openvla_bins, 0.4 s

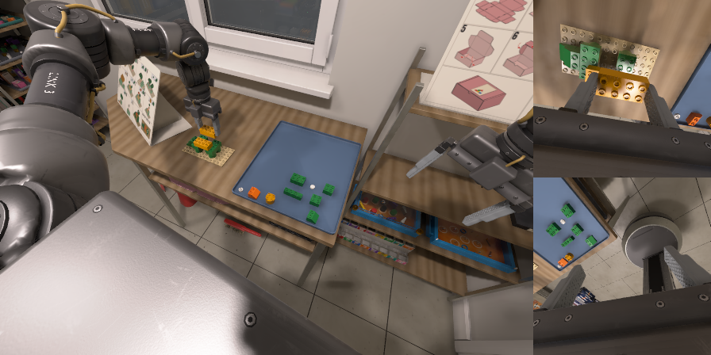R 325 31 397, -21 55 81, 64 71 -31, 110. L -207 -173 768, 0 62 79, 90 34 -27, 62. Camera 619, 0 -61 -79

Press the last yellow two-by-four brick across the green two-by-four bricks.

128 128 128 128 128 128 255 115 130 149 129 129 129 122
